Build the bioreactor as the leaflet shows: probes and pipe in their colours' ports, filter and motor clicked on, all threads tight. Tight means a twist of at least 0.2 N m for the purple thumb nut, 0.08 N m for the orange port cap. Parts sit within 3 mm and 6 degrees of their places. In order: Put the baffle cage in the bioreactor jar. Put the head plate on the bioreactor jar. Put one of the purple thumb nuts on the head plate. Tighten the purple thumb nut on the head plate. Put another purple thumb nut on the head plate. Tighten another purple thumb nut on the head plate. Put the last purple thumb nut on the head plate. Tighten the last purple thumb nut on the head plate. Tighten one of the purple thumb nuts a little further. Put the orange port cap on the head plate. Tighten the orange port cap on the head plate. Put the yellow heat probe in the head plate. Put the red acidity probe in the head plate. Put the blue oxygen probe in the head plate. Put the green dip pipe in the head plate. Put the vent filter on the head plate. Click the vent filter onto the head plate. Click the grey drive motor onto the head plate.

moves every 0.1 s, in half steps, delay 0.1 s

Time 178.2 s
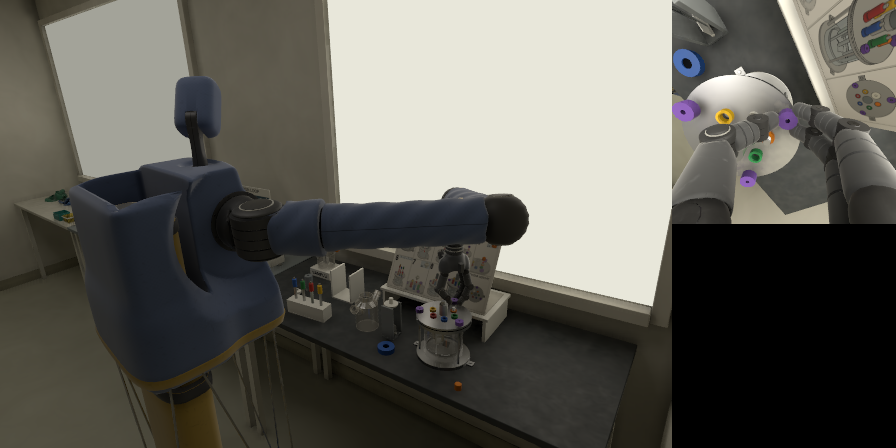C519 R591690590501600500595499532014t500483676i515520678m485518678e586580485

R496494499500488500500t500498500i500502500m500503500e500484502
R496490499500474500500t500497500i500504500m500504500
R498488500500446500500
R498492498500420500500m500502500
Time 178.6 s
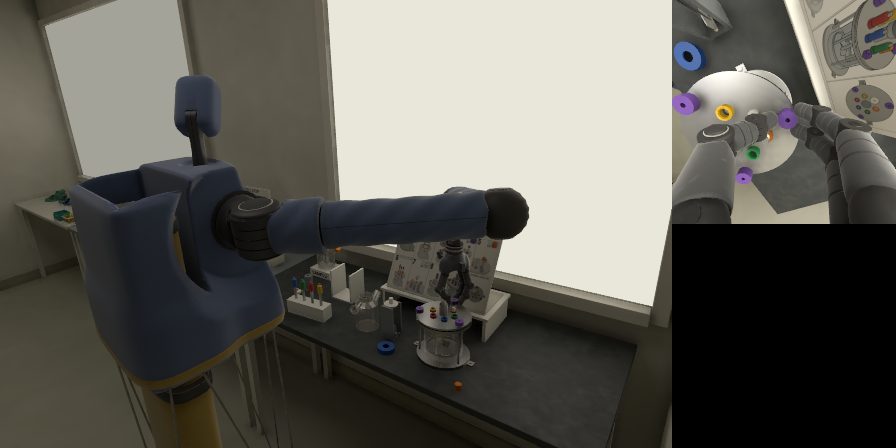C519 R591689590501600500591499541019t500480676i515522678m485521678e586576486

R498492500500408500500i500499500m500502500e500488502
R498492500500406500500m500501500e499484506
R500492500500406500500t500498500i500499500m500501500e499488504
R500496500500406500500t500497500e499494504
